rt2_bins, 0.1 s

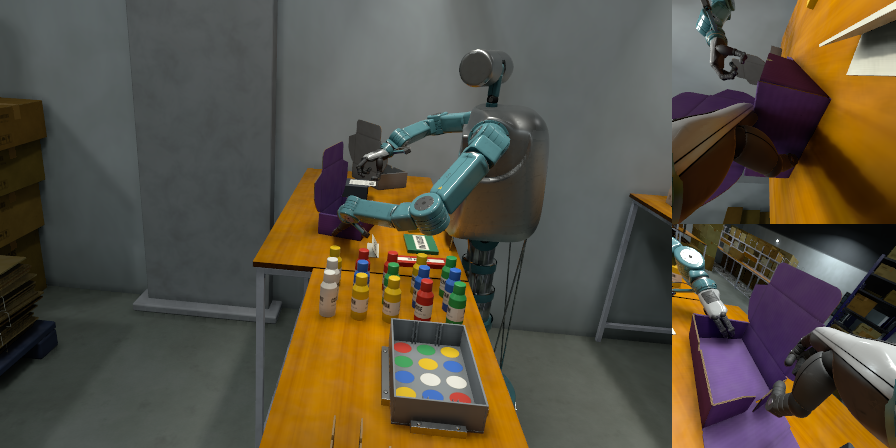R 461 -100 149, 10 35 -93, 81 51 28, 16, tips 17 25 106, 17 69 107, 6 44 73. L 513 168 22, 54 -24 -81, 5 97 -25, 7, tips 15 -36 124, 20 -57 124, 4 -59 125. Base. Camera 131 1799 658, 21 -91 -34, -97 -25 6

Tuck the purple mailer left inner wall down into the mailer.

0 130 126 127 121 125 140 213 128 128 128 128 128 128 128 128 128 128 128 128 128 128 128 255 128 128 128 128 128 128 128 128 128 128 128 128
